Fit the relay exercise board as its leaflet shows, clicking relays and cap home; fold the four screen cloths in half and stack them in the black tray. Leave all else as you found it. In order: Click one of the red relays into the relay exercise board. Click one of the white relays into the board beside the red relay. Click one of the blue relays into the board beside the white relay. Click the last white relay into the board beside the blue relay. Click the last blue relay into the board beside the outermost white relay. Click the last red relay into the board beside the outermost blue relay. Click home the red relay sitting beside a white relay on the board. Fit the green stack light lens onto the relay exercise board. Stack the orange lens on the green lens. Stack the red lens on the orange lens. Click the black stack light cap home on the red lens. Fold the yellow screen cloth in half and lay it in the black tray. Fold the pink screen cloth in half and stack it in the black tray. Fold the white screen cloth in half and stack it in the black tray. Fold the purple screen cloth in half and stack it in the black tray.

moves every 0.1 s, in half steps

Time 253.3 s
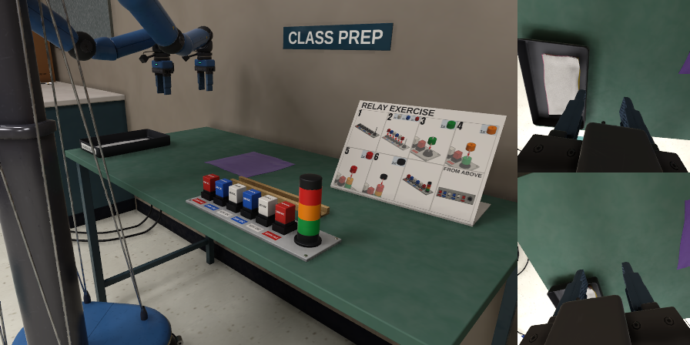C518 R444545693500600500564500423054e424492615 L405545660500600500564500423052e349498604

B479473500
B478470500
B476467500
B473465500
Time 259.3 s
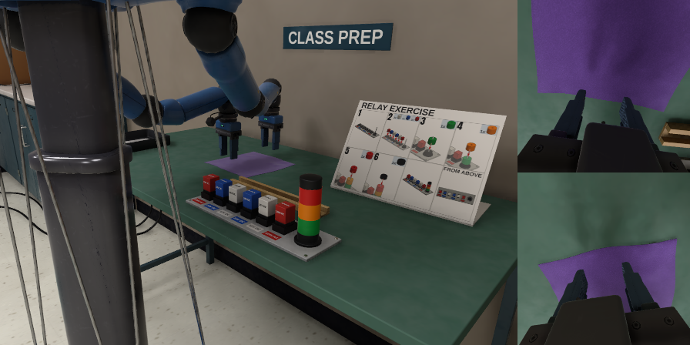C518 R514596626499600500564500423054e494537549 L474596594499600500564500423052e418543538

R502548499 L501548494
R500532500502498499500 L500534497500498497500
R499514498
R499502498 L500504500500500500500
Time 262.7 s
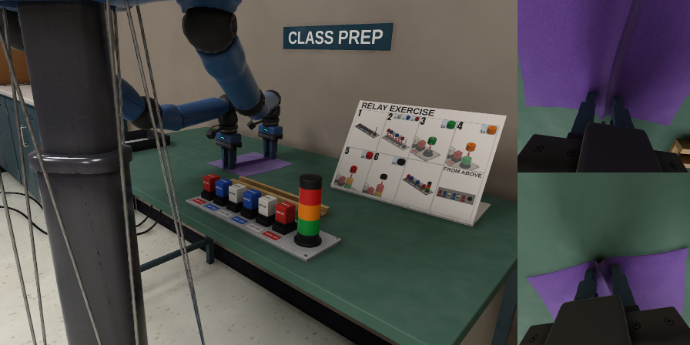C518 R514605626500600500565500424025e494536550 L475605593500600500565500424026e418544537

R502506499500500500490 L498504501500500500490
R500504500500500500490 L498504501500500500490
L498504501500500500490
R500504500500500500503
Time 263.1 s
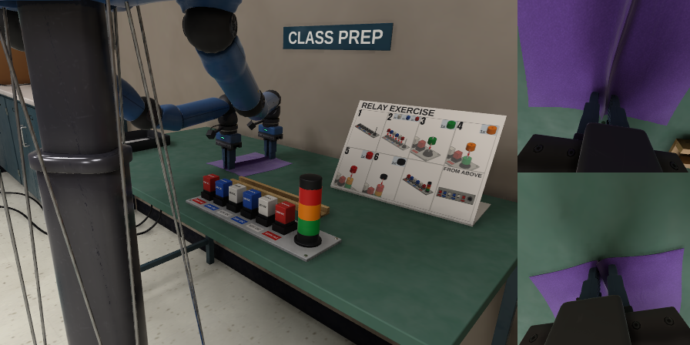C518 R514605626500600500565500424016e494537549 L475605593500600500565500424016e418545537

L500504500
hold
R500504500498500501494 L500504500500500500492
hold
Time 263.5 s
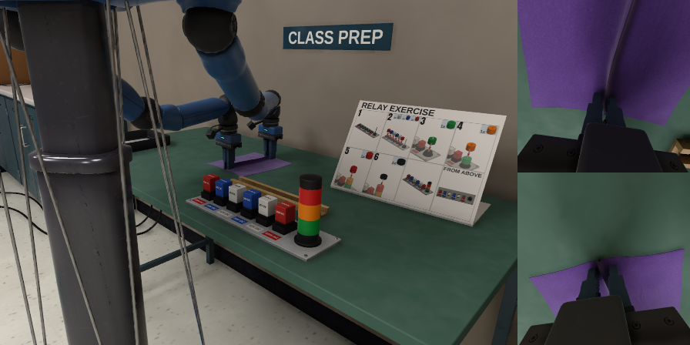C518 R514605626500600500565500424018e494537550 L475605593500600500565500424007e418545537

hold
L500502500
hold
hold
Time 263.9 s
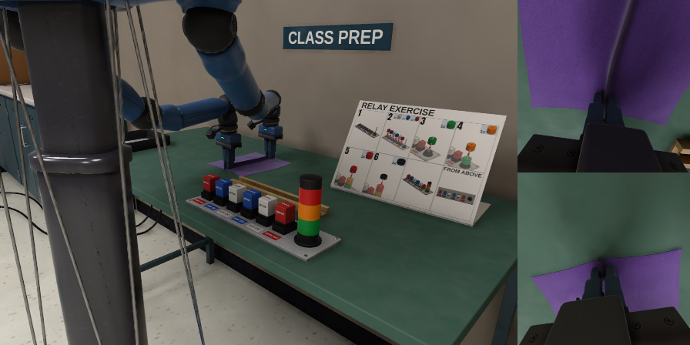C518 R514605626500600500565500424009e494537550 L475605593500600500565500424007e418545537

R499502498500500500495 L500502500500500500495
hold
hold
hold
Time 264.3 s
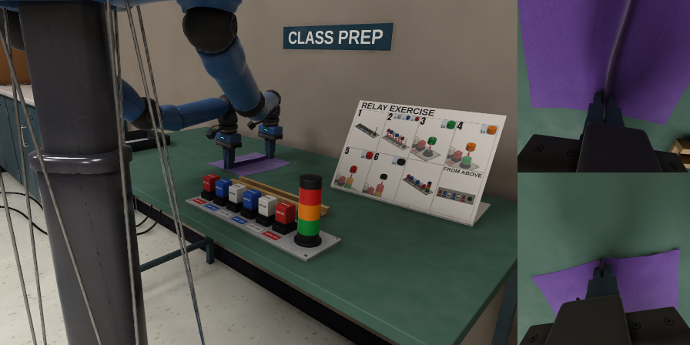C518 R514605626500600500565500424003e494537549 L475605593500600500565500424007e418545537

hold
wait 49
R500500500 L498498501
R500490500e500488500 L498490501e501486502
R500478500e500474500 L500478500e501472502
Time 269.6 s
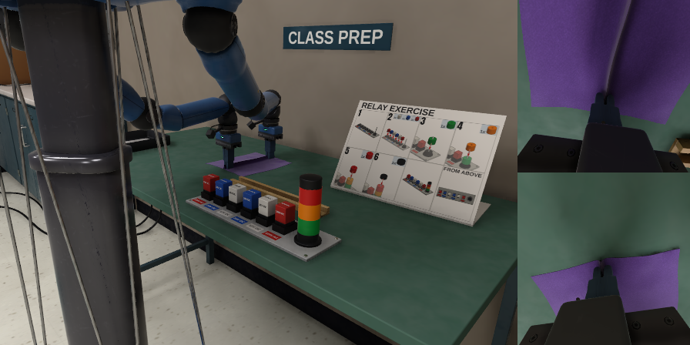C518 R514604626500600500565500424003e494536549 L475604593500600500565500424002e417544537

R500464500e500462500 L502464499e501462502
R500454497e500460500 L500456497e501458502
R502446499e500458500 L499448498e501456502
R500446500e500458500 L500446500e501456502
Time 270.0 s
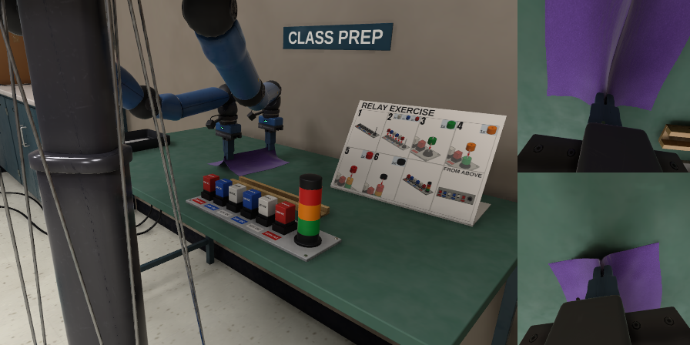C518 R514595626500600500565500424003e494528549 L475594593500600500565500424002e417535537

R500454500e500460500 L500454500e501456502
R500460500e500460500 L500458500e501458502
R500460500e500460500 L499458498e500458500
R499456498e500458500 L499458498e500458500
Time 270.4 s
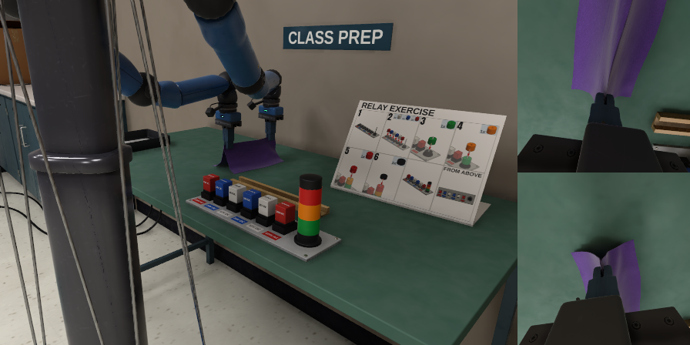C518 R514585626500600500565500424003e494519549 L475584593500600500565500424002e417526537

R499456498e500458500 L499458498e501456502
R500458500e500458500 L500458500e501456502
R500458500e500458500 L500458500e501458502
R500458500e500458500 L500456500e501458502
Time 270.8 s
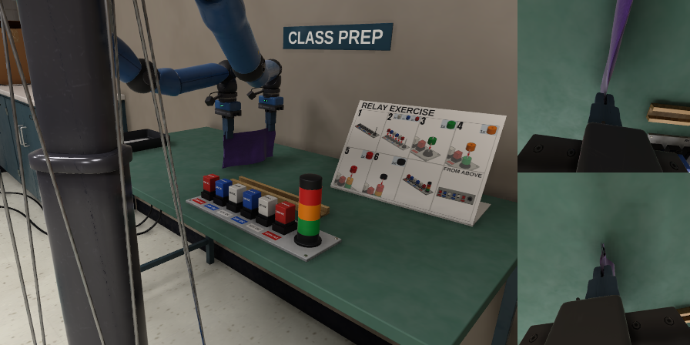C518 R514575626500600500565500424003e494509549 L475575593500600500565500424002e418517537

R500460500e500458500 L500460500e501458502
R500458500e500460500 L499458498e501458502
R499458498e500460500 L499458498e500458500
R499458498e500458500 L499458498e501456502
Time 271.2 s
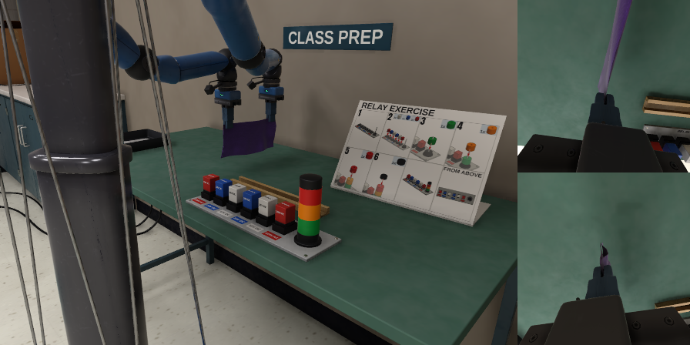C518 R514566626500600500565500424003e494500549 L475566593500600500565500424002e417507537

R500464500e500456500 L499464498e501456502
R500474500e501460502 L500474500e501462502
R500486500e500478500 L500486500e501478502
L500496500
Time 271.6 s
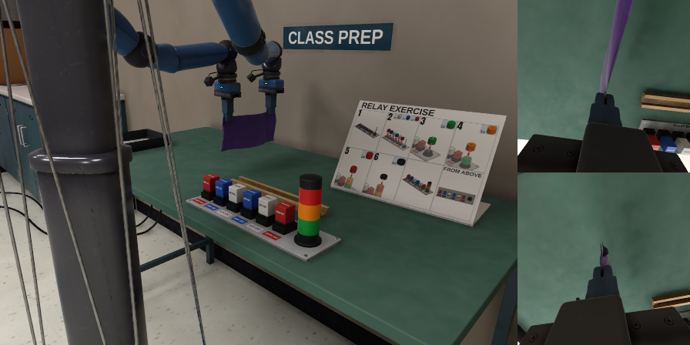C518 R514561626500600500565500424003e494492549 L475560593500600500565500424002e418500537

hold
R500498500
hold
hold
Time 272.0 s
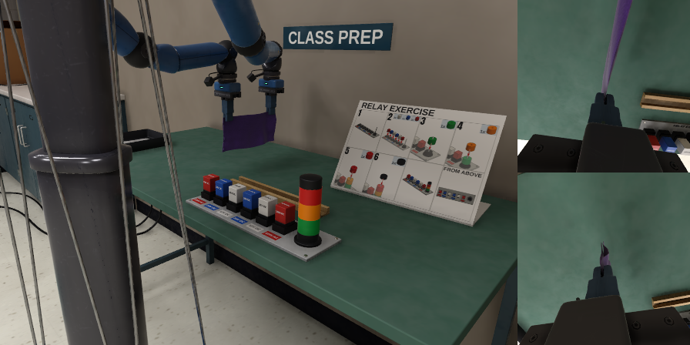C518 R514561626500600500565500424003e494492549 L475560593500600500565500424002e417500537

R486498498 L489498499501500502500
R473500498501500502500 L473498498
R458500498504498502500 L456500496502498503500
R445500498504498502500 L446502496502498503500
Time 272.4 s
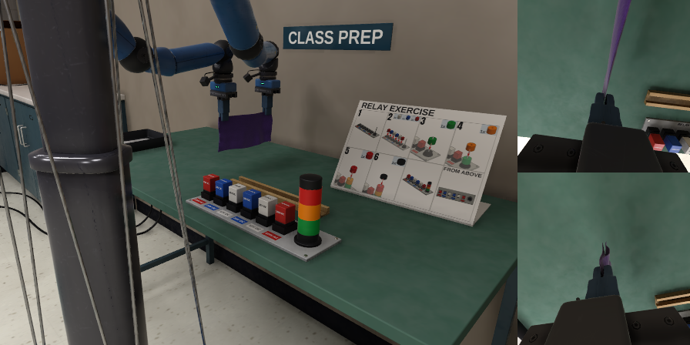C518 R509561626499600501565502424003e491496548 L470560593499600502565502424002e414504535

R439502497502498503500 L442502494502498503500
R440500499504500505500 L442500494504498505500
R442500497504500505500 L443500496
R442502497504498505500 L443502496504500505500
